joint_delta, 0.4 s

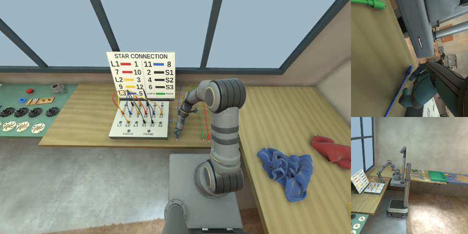R joints -6 35 6 111 -151 -69 -9, 336 158 10, 5 42 -91, -99 11 0, 14, tips 14 21 90, 14 57 92, 5 37 63. Torso joints 525. Base. Head 0 57. Camera 9 159 664, 54 0 -84, 0 -100 0

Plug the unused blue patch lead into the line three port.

R499493501501500494504500t500500500i500500499m500500500 B500500500 E499500
